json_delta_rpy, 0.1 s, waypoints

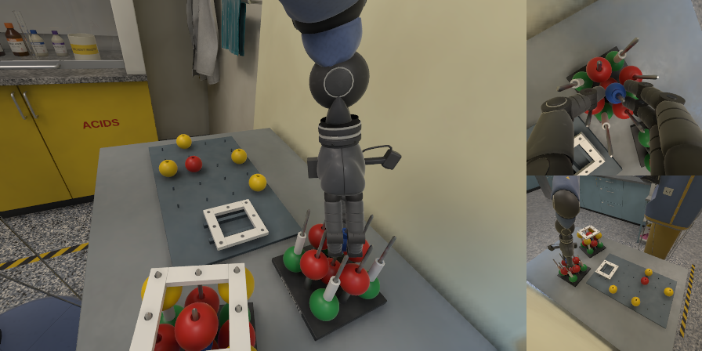R 890 -357 139, 14 -27 -95, -53 -83 16, 29, tips 0 -26 176, 15 25 178, -15 25 178. Base. Camera 628 -567 471, 34 74 -59, 93 -35 9

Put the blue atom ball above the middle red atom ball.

{"arm": {"position": {"x": 0.2, "y": 0.2, "z": 19.3}, "rotation": {"roll": 0.1, "pitch": 0.3, "yaw": 0.1}, "grip": 0.28, "thumb": {"thumb_x": 0.0, "thumb_y": -7.4, "thumb_z": 0.0}, "index": {"index_x": 0.0, "index_y": 7.4, "index_z": 0.0}, "middle": {"middle_x": 0.0, "middle_y": 8.4, "middle_z": 0.0}}, "base": {"forward": 0.3, "left": 0.0, "turn_left": 0.0}}
